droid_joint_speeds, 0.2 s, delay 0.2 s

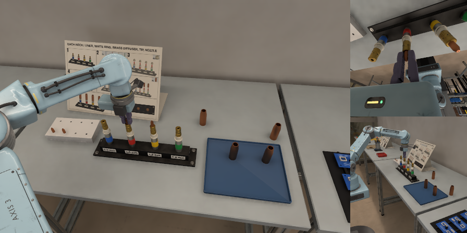R joints -46 58 -84 93 27 100 115, 585 27 169, -1 0 -100, -14 -99 0, 9. Torso joints 505. Base. Camera 48 -173 717, 71 6 -70, 6 -100 -3

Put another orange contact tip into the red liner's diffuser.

[0.00, 0.00, 0.00, 0.01, 0.00, 0.00, 0.00, 0.67, 0.000, 0.000, 0.000, 0.00]
